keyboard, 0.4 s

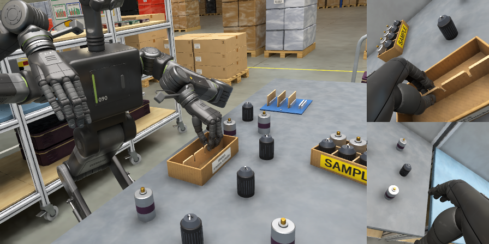R -256 204 630, 1 100 0, 66 0 -75, 96, tips 15 -12 123, 21 106 124, 4 106 125, -13 107 122, -28 104 102. L 40 408 842, 6 99 -8, -82 9 57, 0, tips 15 -40 124, 23 -53 126, 5 -54 126, -10 -43 56, -22 -42 51. Base. Camera 456, -3 36 93, 100 9 0

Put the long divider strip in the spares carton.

L> f4 q1
